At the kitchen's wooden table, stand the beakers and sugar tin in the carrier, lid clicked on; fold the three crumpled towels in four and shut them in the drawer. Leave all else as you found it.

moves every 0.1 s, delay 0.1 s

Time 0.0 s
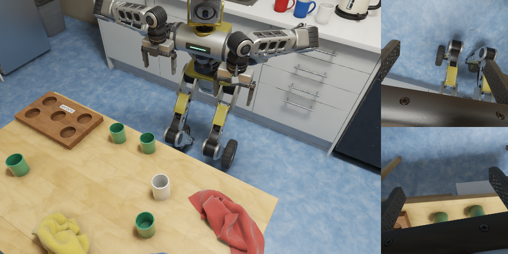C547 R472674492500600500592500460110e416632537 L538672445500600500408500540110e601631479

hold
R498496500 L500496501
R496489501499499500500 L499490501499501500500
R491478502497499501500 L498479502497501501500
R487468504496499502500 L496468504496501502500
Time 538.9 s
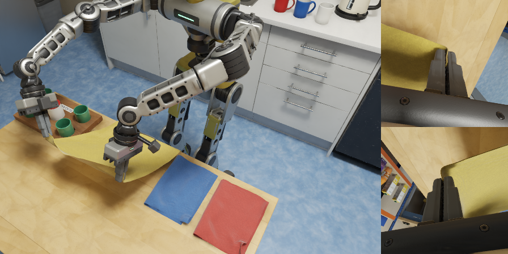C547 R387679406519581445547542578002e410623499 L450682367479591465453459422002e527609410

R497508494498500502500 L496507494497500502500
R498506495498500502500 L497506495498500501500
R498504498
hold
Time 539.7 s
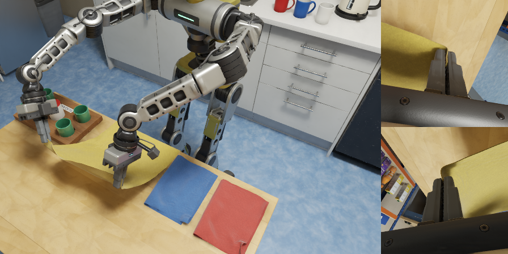C547 R385683404517580442545546577002e412627497 L449685365476589461454455423002e526612410

hold
hold
hold
hold
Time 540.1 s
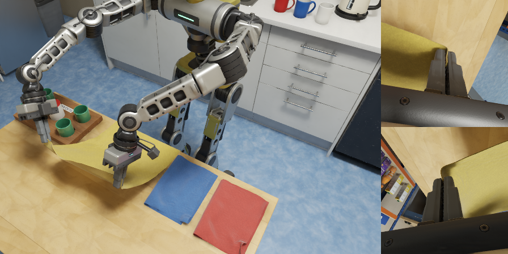C547 R385683404517580442545545577002e412627497 L449685365476589461454455423002e526612410

hold
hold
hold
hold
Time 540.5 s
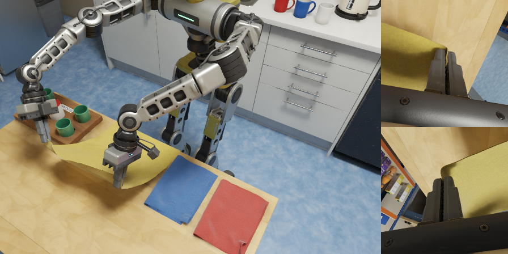C547 R385683404517580442545545577002e412627497 L449685365476589461454455423002e526612410

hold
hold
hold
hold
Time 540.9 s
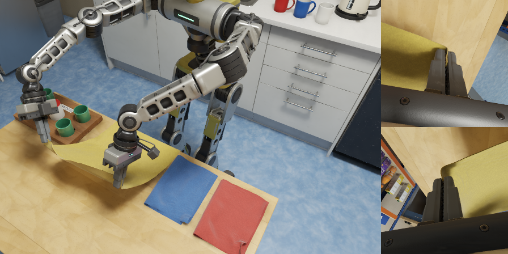C547 R385683404517580442546545577002e412627497 L449685365476589461454455423002e526612410

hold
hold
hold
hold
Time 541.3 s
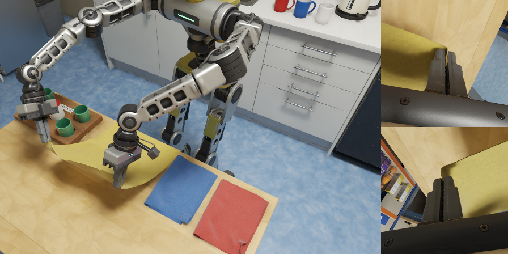C547 R385683404517580442546545577002e412627497 L449685365476589461454455423002e526612410

R499500498 L499501498499500500500
R498501496499500500500 L498501497
R498502494498500501500 L498502495498500501500
R498502495 L497501494
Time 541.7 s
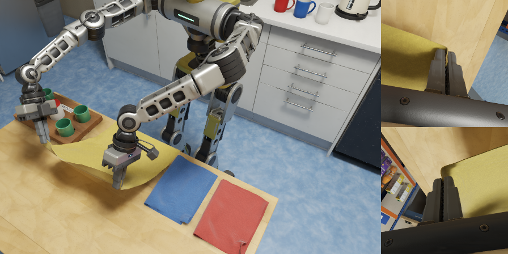C547 R385683402517579442545547576002e415630494 L448686363476589460455454424002e525612410

R498501497498501501500 L496501494498500501500
R499501498e506506495 L496502494497500501500
Re509506493
R501503501
